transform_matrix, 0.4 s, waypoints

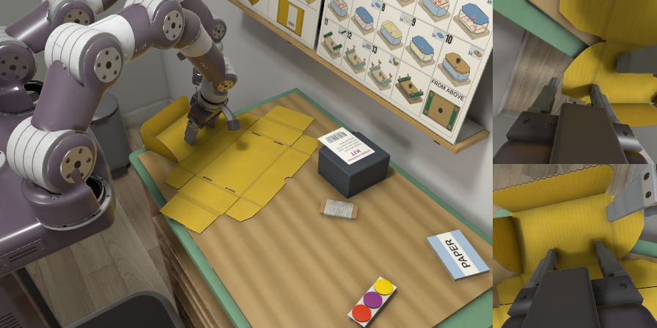R 430 101 28, -16 39 -91, 93 38 0, 76. L 511 200 21, -18 -7 -98, -91 -37 19, 65. Base. Camera 43 -857 814, 35 66 -67, 85 -52 -6
right matrix: -0.343 0.926 -0.158 0.430 0.838 0.377 0.393 0.101 0.424 0.002 -0.906 0.028; gripper: 0.076
left matrix: 0.373 -0.910 -0.178 0.511 -0.928 -0.367 -0.071 0.200 0.000 0.192 -0.981 0.021; gripper: 0.065
base: 0.000 0.000 0.000

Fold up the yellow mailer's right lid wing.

right matrix: -0.337 0.929 -0.154 0.428 0.838 0.371 0.399 0.102 0.428 0.005 -0.904 0.022
left matrix: 0.382 -0.908 -0.173 0.506 -0.924 -0.375 -0.073 0.197 0.001 0.188 -0.982 0.022
